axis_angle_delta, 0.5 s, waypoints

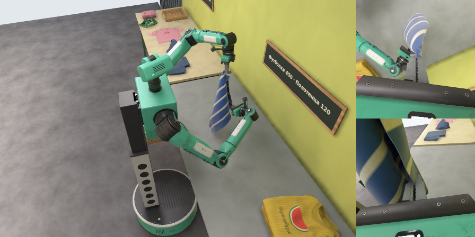R 569 63 1106, -36 89 -28, 93 37 -1, 2. L 528 73 1405, 1 -1 -100, 63 78 0, 2. Base. Camera -40 -1236 2297, 13 73 -68, 97 -23 -6

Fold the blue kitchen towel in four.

right position: 0.3 -5.8 1.2; rotation: -0.87 -0.29 -0.40 9.8; gripper: 0.5
left position: 1.1 0.9 -0.1; rotation: 0.05 -0.02 1.00 6.0; gripper: 0.0
base: 0.0 0.0 0.0
